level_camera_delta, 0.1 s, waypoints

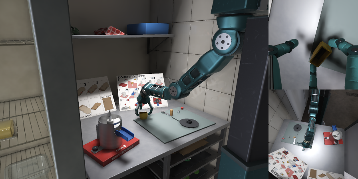R 57 544 1229, -5 98 20, 24 21 -95, 81, tips 0 -49 152, 43 25 152, -42 24 152. Base. Camera 601, 0 29 96, 100 1 0

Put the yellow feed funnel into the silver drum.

R500499499499500501476t500513500i489493500m511494500 B500500500
